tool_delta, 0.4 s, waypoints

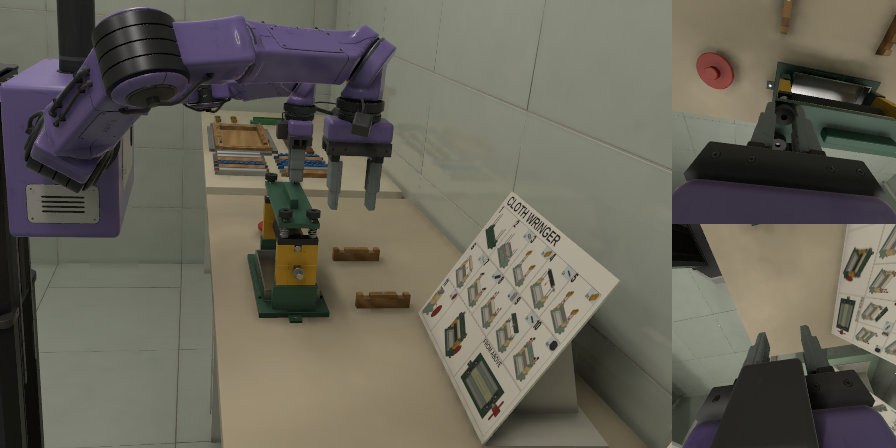R 49 303 1014, 0 100 0, 98 0 19, 46. L -57 395 1487, -1 100 0, 19 0 -98, 26. Base. Camera 605, 3 32 95, 100 -8 0

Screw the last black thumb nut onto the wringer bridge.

R500500500500500500500 L500500503500500565475 B500500500
